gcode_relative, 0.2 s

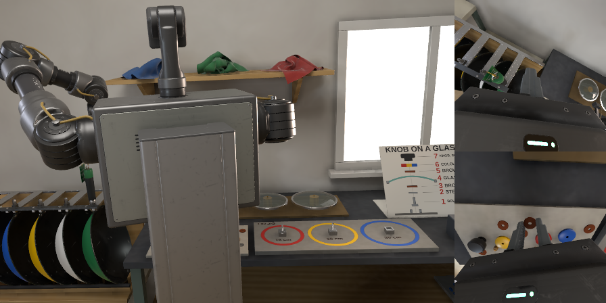R 517 -132 851, 0 0 -100, -4 -100 0, 24. L 633 200 1169, 71 0 -71, 0 -100 0, 0. Base. Camera -852 98 1497, 94 -23 -26, -25 -97 -5

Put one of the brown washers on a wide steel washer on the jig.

T1 G91 G1 X-7.5 Y-14.1 Z22.5 A0.0 B0.0 C0.0 S20.9
T2 G91 G1 X0.0 Y0.0 Z0.0 A0.0 B0.0 C0.0 S0.4
